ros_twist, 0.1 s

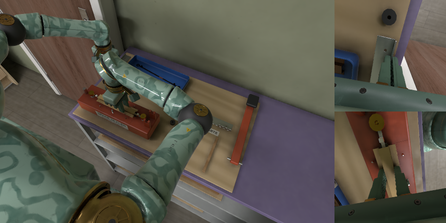R 410 7 94, -1 -1 -100, -100 1 1, 18. L 599 217 25, -1 0 -100, 2 100 0, 2. Base. Camera 101 -322 739, 48 23 -85, 44 -90 1

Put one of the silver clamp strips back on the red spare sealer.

right_twist: {linear: {x: 0.002, y: 0.001, z: -0.023}, angular: {x: 0.00, y: 0.00, z: 0.00}}
right_gripper: {position: 0.013}
left_twist: {linear: {x: 0.000, y: 0.000, z: 0.000}, angular: {x: 0.00, y: 0.00, z: 0.00}}
left_gripper: {position: 0.000}
cmd_vel: {linear: {x: 0.000, y: 0.000}, angular: {z: 0.00}}
